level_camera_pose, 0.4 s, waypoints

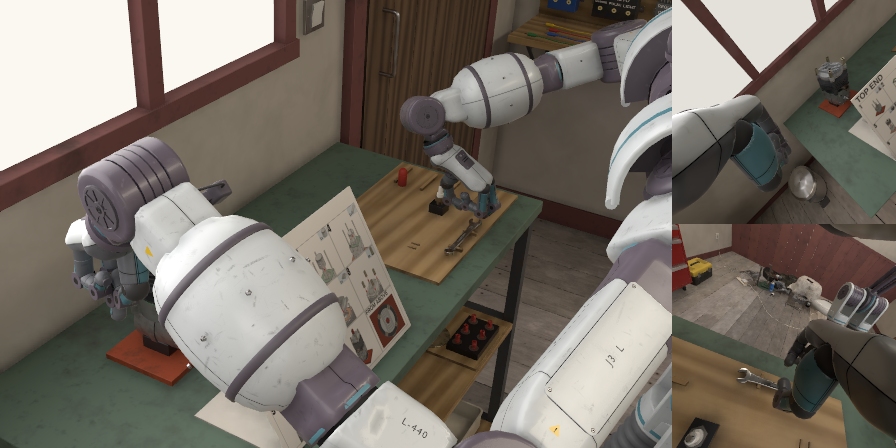R 319 959 1666, 4 99 14, 81 5 -58, 12, tips 24 36 133, 26 81 135, 8 55 93. L -245 638 852, 0 100 0, 67 0 -74, 0, tips 29 -55 100, 26 -61 154, 8 -55 93. Base. Camera 1038, 2 51 86, 100 -3 0
R580740666504599514581505442012t500500500i500500500m500500500 L439659463500600500567500426000t500500500i500500500m500500500 B500500500

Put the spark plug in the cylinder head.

R580740667505599514581505442027t500483515i496520516 Li500501500
